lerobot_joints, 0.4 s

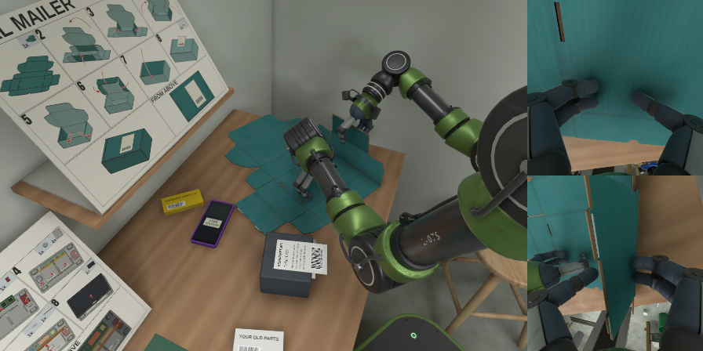R joints 4 18 88 59 -102 97, 577 -119 93, 5 30 -95, 8 -95 -29, 42, tips 0 -30 130, 12 29 131, -12 29 131. L joints -15 15 83 36 -85 110, 548 28 4, 0 3 -100, 7 -100 -3, 42, tips 0 30 129, 12 -29 131, -12 -29 131. Torso joints 578. Camera 62 541 740, 59 -41 -70, -58 -82 -1
{"right_j1.pos": 3.7, "right_j2.pos": 18.1, "right_j3.pos": 88.3, "right_j4.pos": 59.1, "right_j5.pos": -102.3, "right_j6.pos": 96.7, "right_grip.pos": 34, "right_thumb_x.pos": 0.0, "right_thumb_y.pos": -30.2, "right_thumb_z.pos": 129.8, "right_index_x.pos": 11.5, "right_index_y.pos": 29.0, "right_index_z.pos": 130.7, "right_middle_x.pos": -11.5, "right_middle_y.pos": 29.4, "right_middle_z.pos": 130.7, "left_j1.pos": -15.5, "left_j2.pos": 15.3, "left_j3.pos": 82.9, "left_j4.pos": 36.0, "left_j5.pos": -84.6, "left_j6.pos": 110.3, "left_grip.pos": 33, "left_thumb_x.pos": 0.0, "left_thumb_y.pos": 30.3, "left_thumb_z.pos": 129.2, "left_index_x.pos": 11.5, "left_index_y.pos": -28.7, "left_index_z.pos": 130.7, "left_middle_x.pos": -11.5, "left_middle_y.pos": -28.8, "left_middle_z.pos": 130.5, "t1.pos": 577.8}

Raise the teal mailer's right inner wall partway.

{"right_j1.pos": 12.8, "right_j2.pos": 7.7, "right_j3.pos": 98.5, "right_j4.pos": 64.3, "right_j5.pos": -109.4, "right_j6.pos": 92.8, "right_grip.pos": 33, "right_thumb_x.pos": 0.0, "right_thumb_y.pos": -30.7, "right_thumb_z.pos": 130.2, "right_index_x.pos": 11.5, "right_index_y.pos": 28.8, "right_index_z.pos": 130.8, "right_middle_x.pos": -11.5, "right_middle_y.pos": 29.2, "right_middle_z.pos": 131.1, "left_j1.pos": -14.4, "left_j2.pos": 13.9, "left_j3.pos": 87.8, "left_j4.pos": 36.6, "left_j5.pos": -87.7, "left_j6.pos": 111.4, "left_grip.pos": 38, "left_thumb_x.pos": 0.0, "left_thumb_y.pos": 36.1, "left_thumb_z.pos": 132.6, "left_index_x.pos": 11.5, "left_index_y.pos": -28.9, "left_index_z.pos": 130.7, "left_middle_x.pos": -11.5, "left_middle_y.pos": -29.2, "left_middle_z.pos": 130.3, "t1.pos": 577.3}
